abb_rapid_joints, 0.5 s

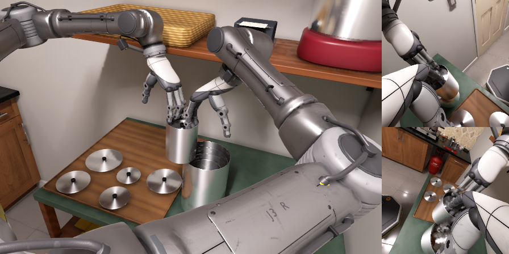R joints 80 26 -55 90 99 -85 -24, 596 70 355, -5 -21 -98, -24 95 -19, 94, tips 10 -4 134, 25 107 135, 6 105 135, -11 107 131. L joints 68 72 -54 117 108 -73 -16, 556 238 356, -14 17 -97, -22 95 20, 93, tips 10 4 134, 25 -107 135, 7 -104 135, -11 -106 132. Torso joints 895. Base. Camera 153 -344 733, 58 62 -52, 75 -66 5
T_ROB_R: MoveAbsJ [80.2,26.1,-54.8,89.8,98.5,-85.0,-23.8], vmax, fine, tool0;
T_ROB_R: g_MoveTo 93.6;
T_ROB_R: Set_thumb [9.7,-3.9,133.6];
T_ROB_R: Set_index [24.6,107.1,135.0];
T_ROB_R: Set_middle [6.4,104.7,134.8];
T_ROB_R: Set_ring [-11.2,106.6,131.1];
T_ROB_L: MoveAbsJ [67.8,72.5,-54.3,117.1,107.6,-73.2,-16.4], vmax, fine, tool0;
T_ROB_L: g_MoveTo 93.1;
T_ROB_L: Set_thumb [9.7,3.8,133.7];
T_ROB_L: Set_index [24.9,-106.8,135.2];
T_ROB_L: Set_middle [6.9,-104.3,135.2];
T_ROB_L: Set_ring [-10.9,-106.0,131.6];
Set_torso [894.7];
Set_base [0.0,0.0,0.0];

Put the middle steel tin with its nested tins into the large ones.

T_ROB_R: MoveAbsJ [85.3,20.4,-53.5,62.3,101.3,-95.3,-54.3], vmax, fine, tool0;
T_ROB_R: g_MoveTo 78.5;
T_ROB_R: Set_thumb [9.4,-3.8,133.6];
T_ROB_R: Set_index [25.8,83.7,137.1];
T_ROB_R: Set_middle [6.4,105.4,135.7];
T_ROB_R: Set_ring [-13.2,91.8,132.1];
T_ROB_L: MoveAbsJ [71.9,65.9,-58.1,113.1,98.6,-71.0,-0.1], vmax, fine, tool0;
T_ROB_L: g_MoveTo 78.1;
T_ROB_L: Set_thumb [9.5,3.9,133.9];
T_ROB_L: Set_index [24.9,-82.4,137.1];
T_ROB_L: Set_middle [6.3,-104.3,136.2];
T_ROB_L: Set_ring [-12.5,-93.8,132.5];
Set_torso [892.1];
